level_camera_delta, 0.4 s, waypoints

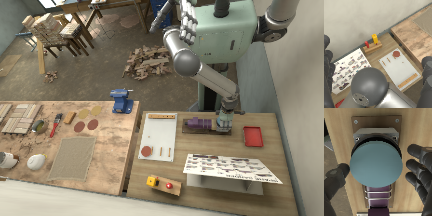R 192 971 421, -1 100 1, -8 1 -100, 83, tips 0 -52 145, 23 49 147, 0 49 147, -23 50 147. L -43 313 443, -47 61 -64, -73 15 67, 126, tips 0 76 145, 23 -74 147, 0 -74 147, -23 -74 147. Base. Camera 1087, -18 85 49, 98 21 0

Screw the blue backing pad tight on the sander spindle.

R500500500500500500490t500505500i500494500m500495500r500494500 L500500500 B500500500
